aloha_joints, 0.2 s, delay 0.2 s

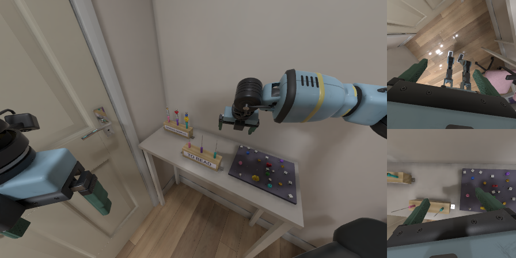R joints 134 50 -105 107 -106 83 -94, 572 -303 1010, 40 -22 -89, -48 -87 0, 110. L joints 155 44 -98 130 123 -87 83, 329 160 1097, 0 0 -100, 0 -100 0, 110. Torso joints 413. Base. Camera 195 -22 1334, 78 -20 -60, -25 -97 0
[2.697, 0.770, -1.719, 2.272, 2.148, -1.521, 1.452, 1.00, 2.346, 0.878, -1.836, 1.861, -1.850, 1.453, -1.640, 1.00, 0.413, 0.000, 0.000, 0.000]

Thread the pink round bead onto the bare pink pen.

[2.694, 0.769, -1.721, 2.274, 2.145, -1.519, 1.453, 1.00, 2.320, 1.117, -1.922, 2.160, -2.062, 1.477, -1.463, 1.00, 0.414, 0.000, 0.000, 0.000]
